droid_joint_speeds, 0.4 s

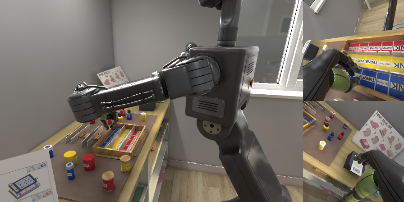R joints 52 84 -40 127 -97 68 -160, 402 -302 1051, -1 0 -100, 92 40 -1, 96, tips 15 -12 123, 21 106 124, 4 106 125, -13 107 122, -28 104 102. L joints 71 39 -79 73 112 -81 -86, 481 173 886, -1 2 -100, 43 90 1, 7, tips 15 -36 124, 24 -58 126, 6 -58 125, -10 -40 63, -21 -39 58. Torso joints 442. Base. Camera -159 684 1301, 56 -76 -33, -80 -60 0

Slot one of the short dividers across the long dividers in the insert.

[0.00, 0.00, 0.00, 0.00, 0.00, 0.00, 0.00, 0.00, 0.000, 0.000, 0.000, 0.000, 0.000, 0.000, 0.000, 0.000, 0.000, 0.000, 0.000, 0.000, 0.000, 0.000, 0.000, -0.03, 0.31, -0.03, 0.39, -0.31, 0.76, 1.22, 0.92, 0.000, 0.002, 0.000, 0.000, 0.000, 0.000, 0.000, 0.000, 0.000, 0.000, 0.000, 0.007, 0.000, 0.000, 0.000, 0.000, 0.000, 0.000, 0.000]
